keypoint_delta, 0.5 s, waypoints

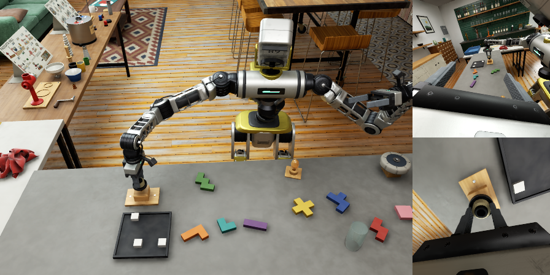R -304 981 925, 0 100 0, -16 0 -99, 38. L 541 683 1009, -98 7 -17, -13 43 89, 110. Base. Camera 1088, -2 64 77, 100 3 0

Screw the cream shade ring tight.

R500500500536500459467500539 L500500500 B500500500
